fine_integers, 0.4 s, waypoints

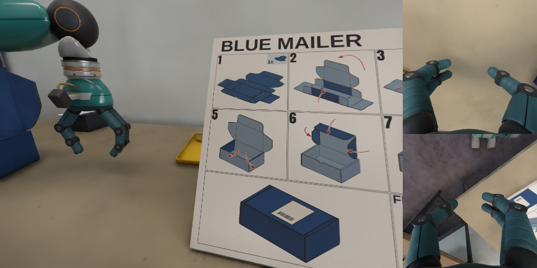R 367 -304 943, -1 13 -99, -1 99 13, 44, tips 0 -31 145, 12 30 147, -12 30 146. L 234 462 839, -2 2 -100, -72 69 2, 65, tips 0 41 140, 12 -41 142, -12 -41 142. Base. Head 46 18. Camera 164 67 981, 66 68 -31, 72 -70 0
36701,-30421,94260,143,-31305,-2035,4397,0,-3121,14538,1152,2985,14666,-1152,2987,14644,23378,46187,83868,12316,-28814,-359,6465,0,4106,13990,1152,-4066,14153,-1151,-4072,14153,0,0,0,7986,3128

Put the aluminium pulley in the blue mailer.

36715,-30431,94231,145,-31302,-2057,4436,0,-3149,14491,1152,3014,14669,-1151,2909,14660,38439,43237,82835,11356,-29367,-294,6438,0,4064,13968,1151,-4106,14142,-1151,-4110,14142,1,-1,1,7983,3128
